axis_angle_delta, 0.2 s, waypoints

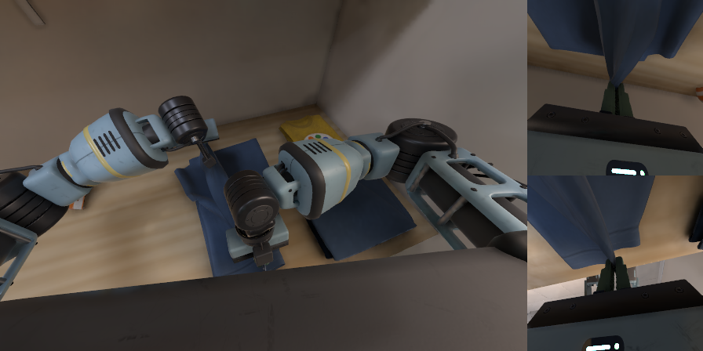R 264 -11 859, -25 -5 -97, 21 -98 0, 5. L 614 145 917, 60 12 -79, -20 98 0, 3. Base. Head -6 54. Camera 186 -7 1301, 58 -6 -81, -10 -100 0

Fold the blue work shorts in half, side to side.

right position: 0.0 0.0 0.0; rotation: 0.00 0.00 1.00 0.5; gripper: 0.0
left position: 0.3 -0.6 -0.1; rotation: 0.11 -0.76 -0.64 0.1; gripper: 0.0
